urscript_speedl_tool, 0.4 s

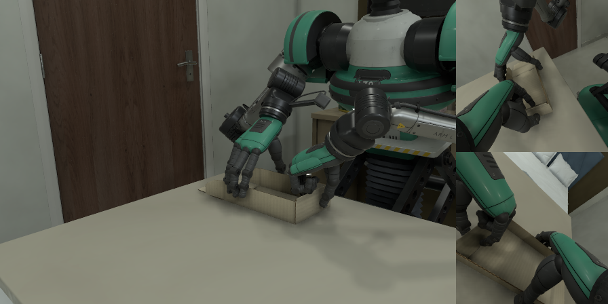R 60 287 825, 0 100 0, -69 0 -72, 96, tips 15 -19 118, 21 113 120, 4 113 121, -12 112 119, -28 105 102. L 156 293 752, 8 98 20, 79 6 -61, 7, tips 15 -32 124, 16 -64 125, 7 -44 72, -10 -40 66, -21 -39 59. Base. Camera 319, -1 25 97, 100 3 0

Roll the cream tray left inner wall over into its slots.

speedl(in_tool([0.000, 0.000, 0.000, 0.00, 0.00, 0.00]), a=5) # right
rq_move(0) # right
set_thumb([0.000, 0.000, 0.000]) # right
set_index([0.000, 0.000, 0.000]) # right
set_middle([0.000, 0.000, 0.000]) # right
set_ring([0.000, 0.000, 0.000]) # right
set_little([0.000, 0.009, -0.008]) # right
speedl(in_tool([0.000, -0.002, -0.005, -0.01, -0.01, 0.00]), a=5) # left
rq_move(255) # left
set_thumb([0.003, -0.037, -0.015]) # left
set_index([0.005, 0.030, -0.013]) # left
set_middle([0.000, -0.005, -0.013]) # left
set_ring([0.000, 0.000, -0.008]) # left
set_little([0.002, 0.000, -0.006]) # left
set_base([0.000, 0.000, 0.000])
